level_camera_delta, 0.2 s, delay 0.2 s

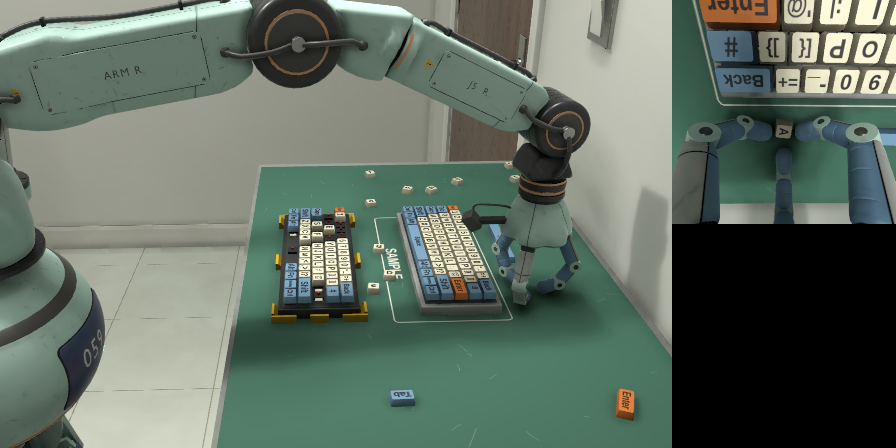R 268 529 875, 0 100 1, 46 -1 89, 28, tips 0 -23 133, 19 11 133, -18 10 132. Base. Camera 540, 0 43 90, 100 0 0

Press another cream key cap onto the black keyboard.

R500495500500500500503t500499500i501500500m498501500 B500500500
